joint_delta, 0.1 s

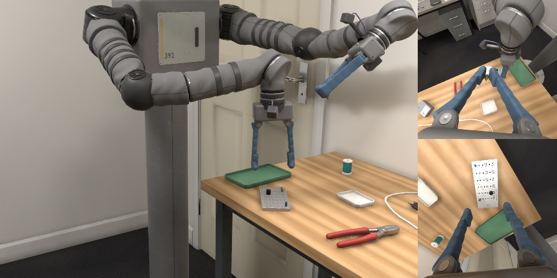R joints 67 16 -71 87 107 -122 -37, 549 -18 85, 5 2 -100, -57 -82 -4, 80. L joints 78 5 -26 35 138 -145 137, 653 41 290, -28 -70 -66, -80 55 -24, 7. Camera 1451 -921 522, -76 58 -28, 61 80 0

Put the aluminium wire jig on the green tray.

R480479492448483516507500 L498502500507499502503501
